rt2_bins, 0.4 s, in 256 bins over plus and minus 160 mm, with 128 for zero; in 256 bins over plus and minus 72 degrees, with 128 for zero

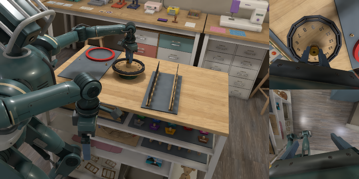R 343 -337 254, 0 0 -100, 0 -100 0, 110. L 489 525 108, 1 0 -100, -52 85 -1, 29. Base. Camera 424 -905 835, 7 83 -55, 100 -3 7

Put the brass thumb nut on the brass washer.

0 128 128 128 128 128 128 0 128 128 128 127 128 128 153 128 128 128
